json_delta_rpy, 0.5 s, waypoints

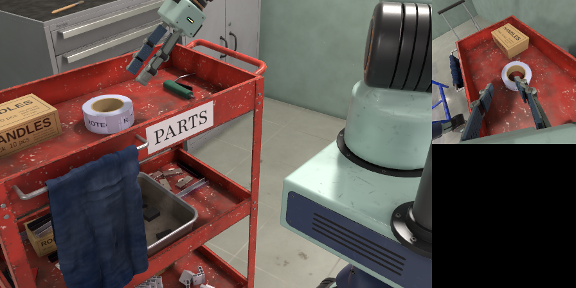R 614 -22 943, 25 64 -72, 93 -36 0, 58. Camera -161 572 1339, 58 -63 -53, -74 -67 -1

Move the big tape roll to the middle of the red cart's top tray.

{"done": true}
